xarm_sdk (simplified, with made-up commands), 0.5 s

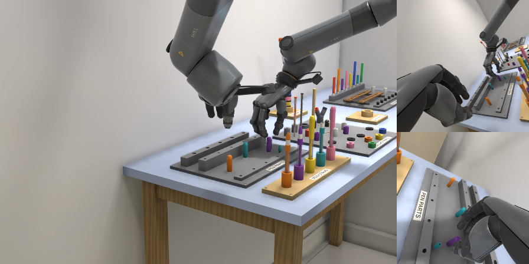R 559 -321 62, 0 1 -100, 58 81 1, 23, tips 17 27 123, 25 67 124, 6 67 125, -13 40 67. L 487 87 207, 17 -48 -86, -50 71 -50, 14, tips 17 -32 124, 25 -62 124, 6 -62 125, -14 -63 121. Camera -12 1062 491, 48 -83 -28, -87 -50 -1
right.set_servo_cartesian([559.1, -320.8, 61.5, 179.6, 0.0, 144.2])
right.set_gripper_position(203)
right.move_thumb(16.7, 27.1, 123.2)
right.move_index(25.3, 66.6, 124.4)
right.move_middle(5.6, 66.6, 124.7)
right.move_ring(-13.1, 40.2, 66.7)
left.set_servo_cartesian([487.0, 86.9, 206.8, -150.0, -7.1, -148.8])
left.set_gripper_position(124)
left.move_thumb(16.6, -31.7, 124.1)
left.move_index(24.9, -62.1, 124.5)
left.move_middle(5.6, -62.4, 124.9)
left.move_ring(-14.0, -62.6, 121.2)

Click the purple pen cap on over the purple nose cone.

right.set_servo_cartesian([559.8, -321.1, 41.8, 179.8, 0.3, 144.6])
right.set_gripper_position(77)
right.move_thumb(16.7, 32.9, 123.2)
right.move_index(25.0, 59.0, 124.4)
right.move_middle(5.6, 56.8, 124.8)
right.move_ring(-13.3, 39.8, 66.6)
left.set_servo_cartesian([486.7, 87.0, 206.8, -150.0, -7.1, -148.8])
left.set_gripper_position(122)
left.move_thumb(16.9, -31.2, 123.5)
left.move_index(24.5, -61.8, 125.3)
left.move_middle(5.6, -62.8, 124.5)
left.move_ring(-14.4, -62.5, 121.2)
